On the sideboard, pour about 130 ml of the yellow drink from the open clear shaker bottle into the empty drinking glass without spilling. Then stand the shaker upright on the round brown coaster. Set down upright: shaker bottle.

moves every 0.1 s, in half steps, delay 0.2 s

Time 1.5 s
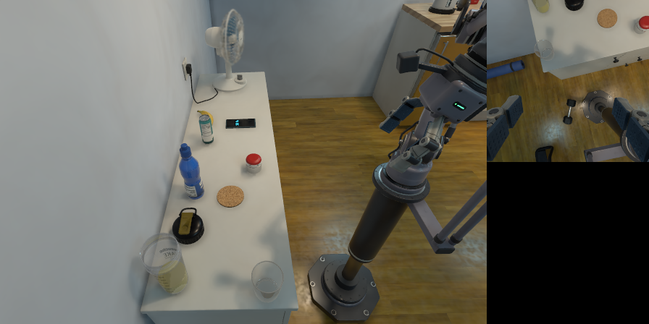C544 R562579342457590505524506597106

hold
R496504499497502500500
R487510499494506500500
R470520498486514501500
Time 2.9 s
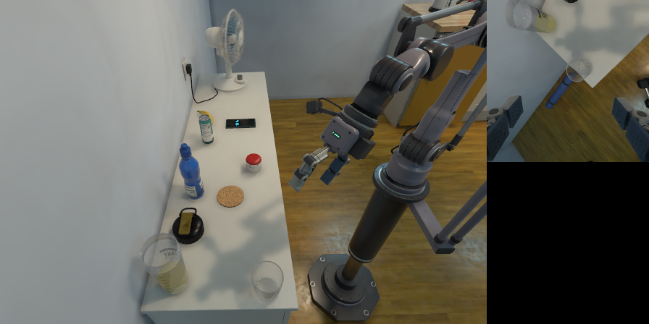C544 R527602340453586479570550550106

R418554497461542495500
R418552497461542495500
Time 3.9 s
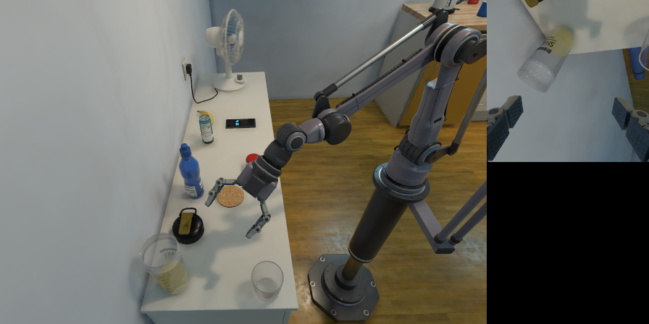C544 R484630339440571464577539449106

R439542497462540488500
R446536498467536489500
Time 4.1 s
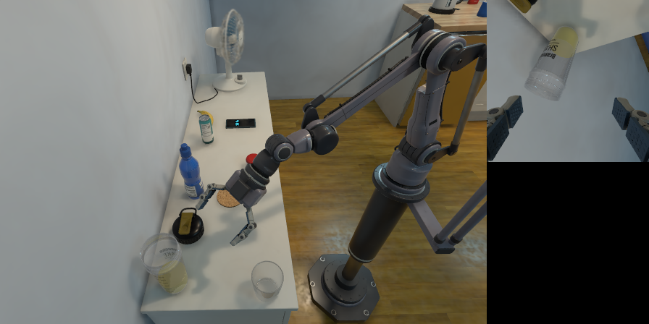C544 R477634338437568464569528433106

R456530499471530490500
R470520500480522493500
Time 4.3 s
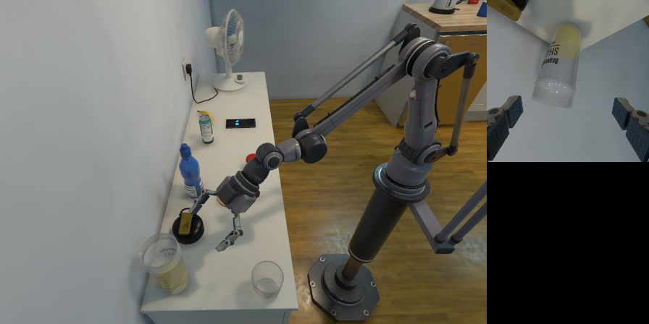C544 R470639338434566464559515420106

R483512498488514495500
R491506498494508498500
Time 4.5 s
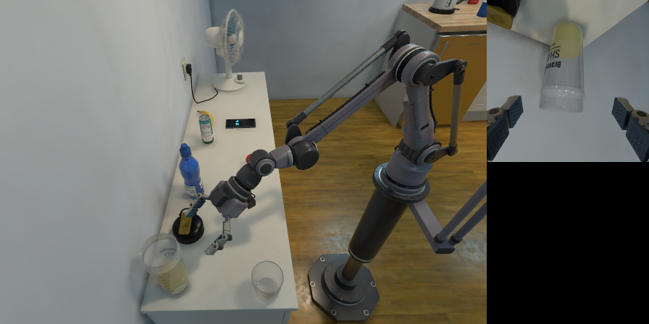C544 R466642338433564464550504414106

hold
R500500500
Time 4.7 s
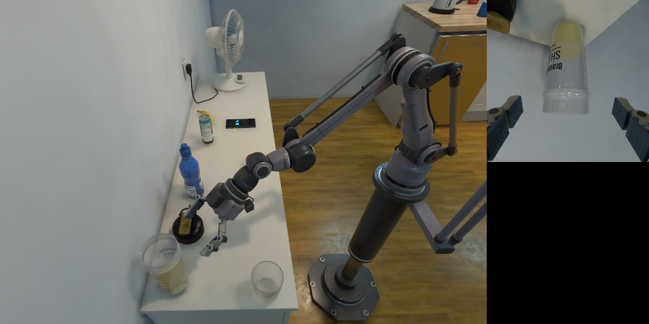C544 R465643338432564465547501411106

hold
hold
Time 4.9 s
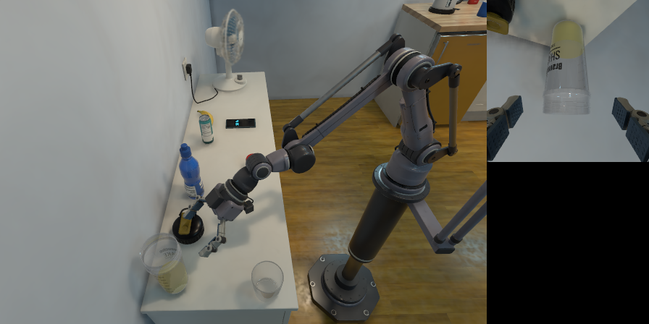C544 R464643338432564465546500411106

R496504499
R491508495
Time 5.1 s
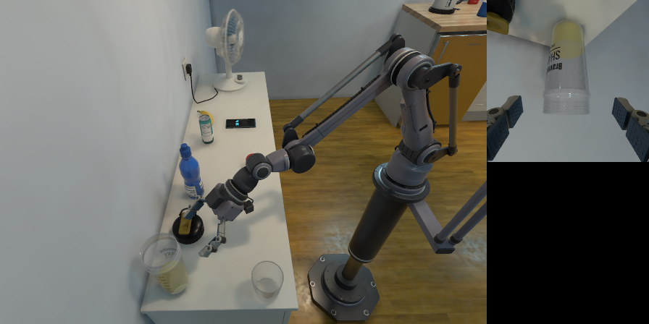C544 R464643338432564465546500411106

R481520491
R471532485
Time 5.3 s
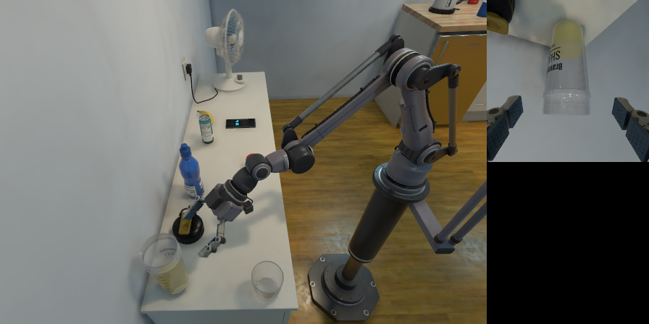C544 R464643338432564465546500411106

R462542483
R455548479
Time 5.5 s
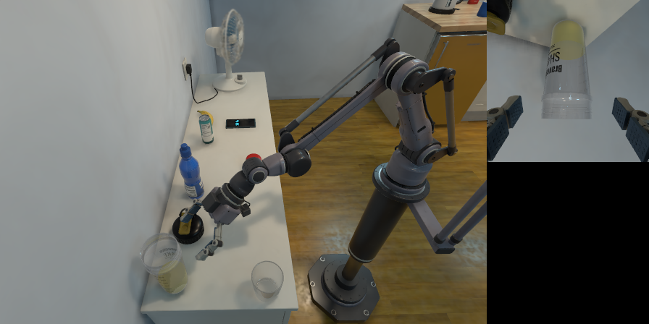C544 R461646336432564465546500411106

R452548476
R452542476
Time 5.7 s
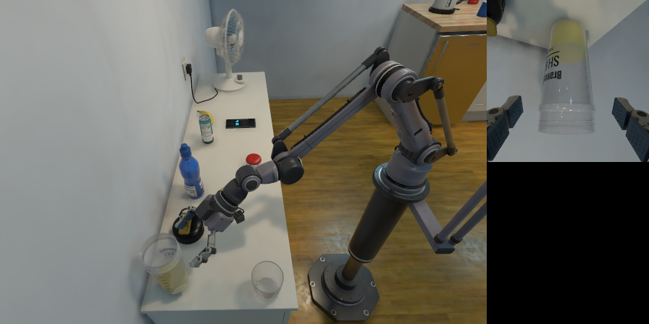C544 R457651334432564465546500411106

R458536479
R465528482
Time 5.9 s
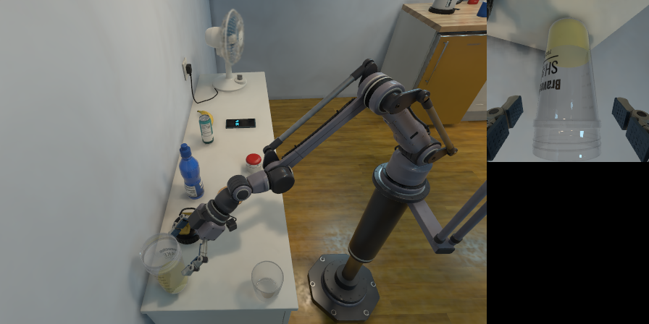C544 R452656332432564465546500411106

R475520486
R484512491
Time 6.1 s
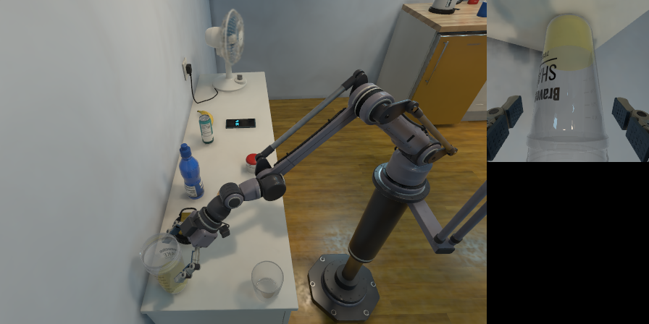C544 R447659329432564465546500411106

R493506496
hold
